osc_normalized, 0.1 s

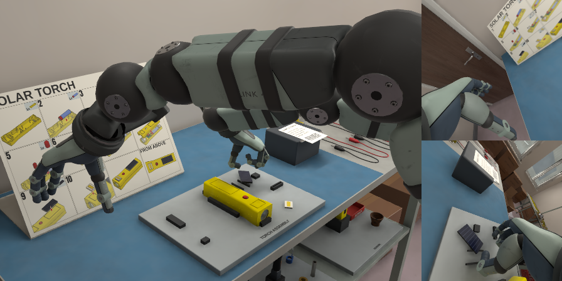R 537 -316 54, 1 6 -100, -87 -48 -4, 21, tips 13 16 90, 14 62 91, 6 37 62, -8 34 55. L 633 203 242, 0 0 -100, -100 0 0, 81, tips 13 10 103, 18 -89 104, 3 -89 105, -11 -90 102. Base. Camera 258 658 602, 33 -84 -43, -93 -38 3

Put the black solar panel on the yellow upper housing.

[0.003, -0.012, -0.029, 0.004, -0.002, -0.019, 0.44, 0.000, 0.000, 0.000, 0.000, 0.000, 0.000, 0.000, 0.000, 0.000, 0.000, 0.000, 0.000, 0.000, 0.000, 0.000, 0.000, 0.000, 0.000, -1.00, 0.000, 0.000, 0.000, 0.000, 0.000, 0.000, 0.000, 0.000, 0.000, 0.000, 0.000, 0.000, 0.000, 0.000, 0.000]
